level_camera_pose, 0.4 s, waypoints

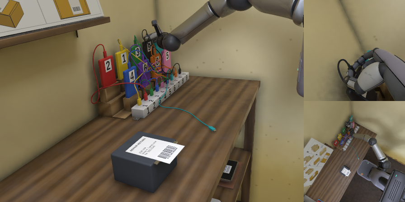R -40 202 1230, -83 17 53, 51 -14 85, 1, tips 18 30 91, 15 49 92, 6 38 53, -8 36 47. Base. Camera 419, -3 38 93, 100 8 0
R490550558417517553551486585001t500500500i500500500m500500500r500500500 B500500500

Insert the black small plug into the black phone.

R490553558416514553552489585000t500522484i505479484m500500501
